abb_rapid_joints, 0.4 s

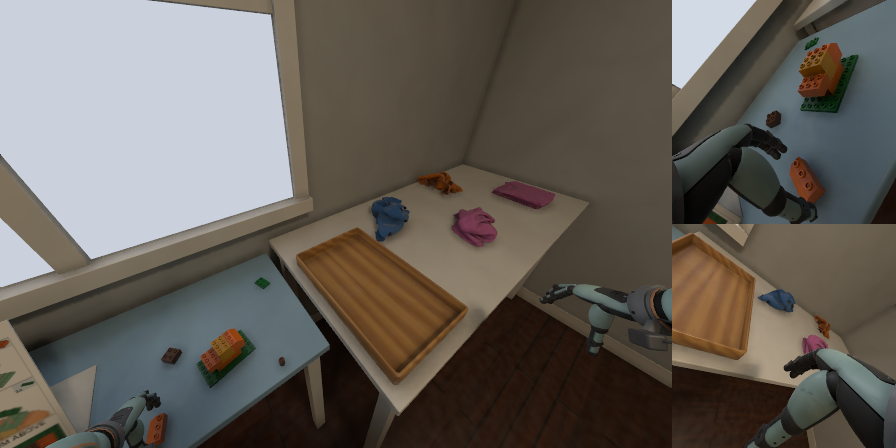R joints 2 144 -34 127 57 0 76, 378 -440 257, 0 0 -100, 100 0 0, 81, tips 13 -10 103, 18 89 104, 3 90 105. L joints -25 35 4 135 34 -82 64, 290 378 43, 0 0 -100, -92 -39 0, 65, tips 13 0 105, 18 -78 105, 4 -78 105. Torso joints 245. Base. Head -1 28. Camera 148 -2 648, 82 -1 -58, -1 -100 0
T_ROB_R: MoveAbsJ [2.5,143.7,-34.0,126.6,56.8,0.2,75.6], vmax, fine, tool0;
T_ROB_R: g_MoveTo 80.6;
T_ROB_R: Set_thumb [12.6,-10.3,103.3];
T_ROB_R: Set_index [17.8,89.0,104.3];
T_ROB_R: Set_middle [3.4,89.6,105.3];
T_ROB_L: MoveAbsJ [-25.3,35.5,3.6,134.7,34.2,-81.5,64.3], vmax, fine, tool0;
T_ROB_L: g_MoveTo 64.9;
T_ROB_L: Set_thumb [12.6,-0.4,104.5];
T_ROB_L: Set_index [17.5,-77.7,105.1];
T_ROB_L: Set_middle [3.8,-78.2,105.0];
Set_torso [245.2];
Set_base [0.0,0.0,0.0];
Set_head [-0.8,28.1];

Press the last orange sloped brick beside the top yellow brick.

T_ROB_L: MoveAbsJ [-25.3,34.7,1.3,130.3,30.2,-74.9,61.8], vmax, fine, tool0;
T_ROB_L: g_MoveTo 49.0;
T_ROB_L: Set_thumb [12.7,-8.4,104.5];
T_ROB_L: Set_index [17.5,-67.8,105.1];
T_ROB_L: Set_middle [3.8,-69.9,105.0];
